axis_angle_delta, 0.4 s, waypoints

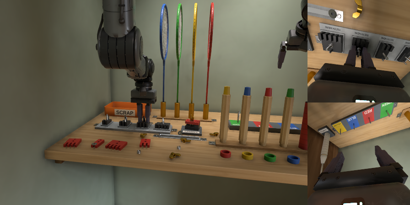R 460 -256 268, 57 -8 -82, 16 99 2, 94. L 442 287 37, 0 0 -100, 0 100 0, 20. Base. Camera -450 80 318, 96 18 -22, 19 -98 1

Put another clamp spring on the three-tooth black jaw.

left position: -0.9 -0.2 3.5; rotation: -0.33 -0.93 0.19 0.1; gripper: 2.7
base: 0.0 0.0 0.0
